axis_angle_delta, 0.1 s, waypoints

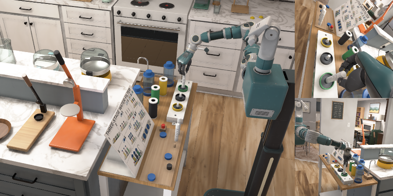R 410 -444 1034, 0 0 -100, 62 79 0, 14, tips 15 30 124, 24 59 125, 6 59 125, -10 43 56, -22 42 51. Base. Camera 415 1377 2185, 10 -79 -60, -99 -14 2

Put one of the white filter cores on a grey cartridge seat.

position: 0.0 -0.1 0.0; rotation: 0.78 -0.61 0.12 0.4; gripper: 1.7; thumb: 0.0 -0.2 0.0; index: -0.1 0.3 0.0; middle: 0.0 0.3 0.0; ring: 0.0 0.0 0.0; little: 0.0 0.0 0.0
base: 0.0 0.0 0.0
